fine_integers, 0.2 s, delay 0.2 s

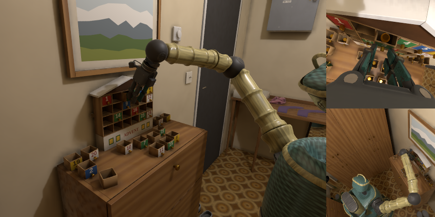R 758 -131 237, 48 -14 -87, -29 -96 0, 29. Camera 368 634 468, 30 -90 -32, -94 -33 3
75819,-13103,23660,29335,-4390,7847,2905

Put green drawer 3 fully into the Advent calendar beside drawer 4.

77224,-13499,23685,29332,-4388,7848,2906
